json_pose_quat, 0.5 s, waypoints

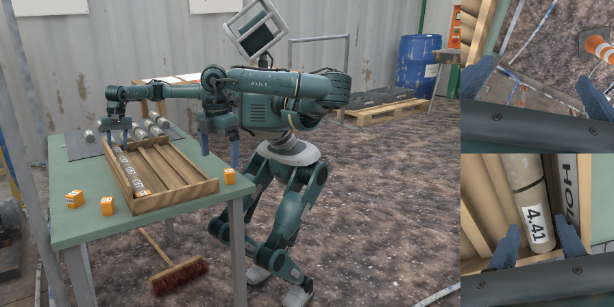R 504 -349 57, 12 -4 -99, 96 -26 13, 47. L 478 251 163, 0 0 -100, 0 100 0, 110. Base. Camera 1018 913 507, -61 -70 -37, -74 67 -5
{"right": {"position": [0.504, -0.349, 0.057], "rotation": [0.054, 0.792, 0.607, 0.036], "gripper": 0.047}, "left": {"position": [0.478, 0.251, 0.163], "rotation": [0.000, 0.000, -1.000, 0.000], "gripper": 0.110}, "base": [0.000, 0.000, 0.000]}

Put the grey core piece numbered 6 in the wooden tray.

{"right": {"position": [0.471, -0.385, 0.145], "rotation": [0.041, 0.793, 0.608, 0.026], "gripper": 0.064}, "left": {"position": [0.478, 0.251, 0.164]}}
